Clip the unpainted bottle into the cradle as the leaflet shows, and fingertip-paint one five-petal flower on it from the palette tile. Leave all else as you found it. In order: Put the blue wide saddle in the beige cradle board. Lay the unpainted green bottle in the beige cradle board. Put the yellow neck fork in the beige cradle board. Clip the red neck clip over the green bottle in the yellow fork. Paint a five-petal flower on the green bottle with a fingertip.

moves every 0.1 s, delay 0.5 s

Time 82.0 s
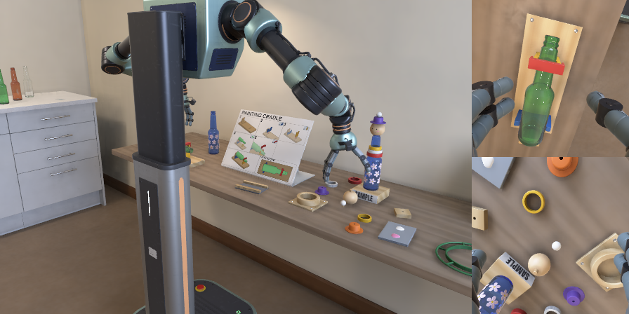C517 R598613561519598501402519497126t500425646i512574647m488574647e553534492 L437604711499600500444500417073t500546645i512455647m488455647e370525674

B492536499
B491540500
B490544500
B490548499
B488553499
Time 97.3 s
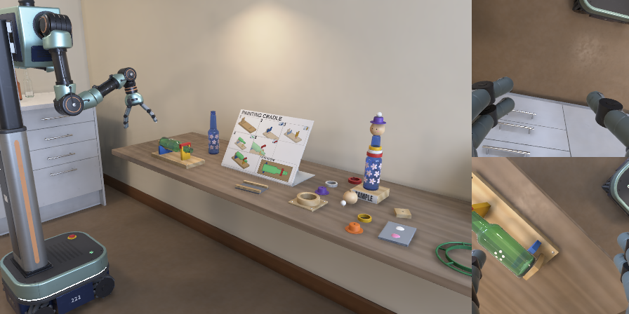C517 R385602715520598500402520498126t500425645i512574647m488574647e323571658 L243604830500600500442500418073t500546645i512455647m488455647e176525793

done
